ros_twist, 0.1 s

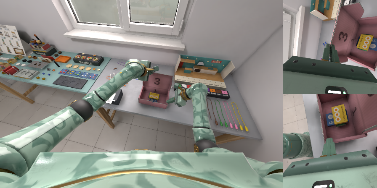R 454 -192 79, 15 55 -82, 97 -25 1, 0. L 593 -64 229, 61 -49 -62, -64 15 -75, 4. Base. Head 0 54. Camera 108 0 653, 58 0 -81, 0 -100 0

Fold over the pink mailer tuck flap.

right_twist: {linear: {x: 0.000, y: 0.000, z: 0.000}, angular: {x: 0.00, y: 0.00, z: 0.00}}
right_gripper: {position: 0.000}
left_twist: {linear: {x: -0.013, y: 0.005, z: -0.026}, angular: {x: -0.19, y: -0.61, z: -0.03}}
left_gripper: {position: 0.001}
cmd_vel: {linear: {x: 0.000, y: 0.000}, angular: {z: 0.00}}
head: {pan: 0.00, tilt: 0.00}
